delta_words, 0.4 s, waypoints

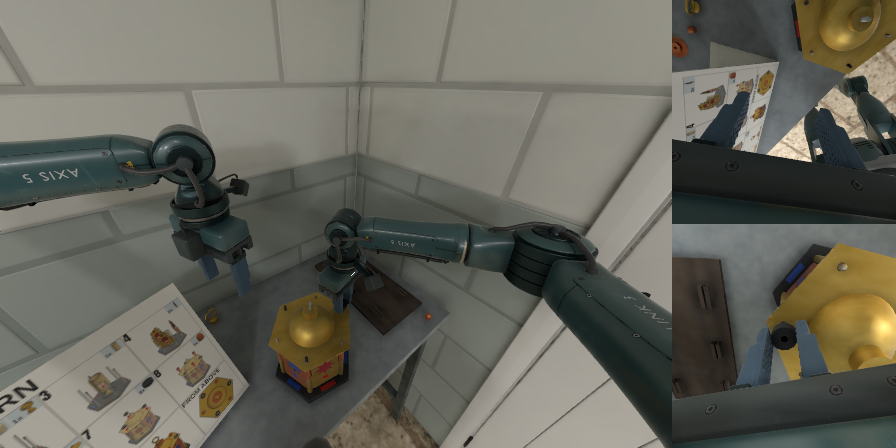R 16 447 367, 0 100 0, -60 0 -80, 25. L -183 285 283, -1 100 0, 89 1 -46, 68. Base. Camera 619, 0 53 85, 100 0 0

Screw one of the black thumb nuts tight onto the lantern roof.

R right 1 down 9 tipaway 0 close 8 L right 0 B500500500
